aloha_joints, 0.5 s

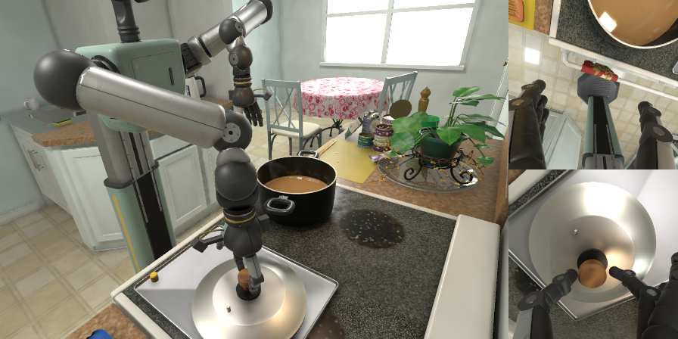R joints 105 40 -128 71 -66 20 -18, 622 -381 77, 0 0 -100, -77 64 0, 45, tips 0 -32 145, 23 102 129, 0 31 147, -23 98 133. L joints 122 28 -105 127 -74 22 -81, 400 94 219, 0 0 -100, 0 -100 0, 126, tips 0 76 145, 23 -74 147, 0 -74 147, -23 -74 147. Torso joints 832. Base. Camera 850 -762 550, -40 80 -45, 91 42 -6
[2.122, 0.493, -1.832, 2.220, -1.283, 0.388, -1.421, 1.00, 0.000, 0.076, 0.145, 0.023, -0.074, 0.147, 0.000, -0.074, 0.147, -0.023, -0.074, 0.147, 1.831, 0.692, -2.232, 1.246, -1.152, 0.341, -0.319, 0.36, 0.000, -0.032, 0.145, 0.023, 0.102, 0.129, 0.000, 0.031, 0.147, -0.023, 0.098, 0.133, 0.832, 0.000, 0.000, 0.000]

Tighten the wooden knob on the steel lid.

[2.122, 0.493, -1.832, 2.221, -1.283, 0.387, -1.421, 1.00, 0.000, 0.076, 0.145, 0.023, -0.074, 0.147, 0.000, -0.074, 0.147, -0.023, -0.074, 0.147, 1.829, 0.691, -2.226, 1.243, -1.158, 0.341, -1.434, 0.36, 0.000, -0.033, 0.145, 0.023, 0.102, 0.129, 0.000, 0.031, 0.147, -0.023, 0.102, 0.129, 0.833, 0.000, 0.000, 0.000]
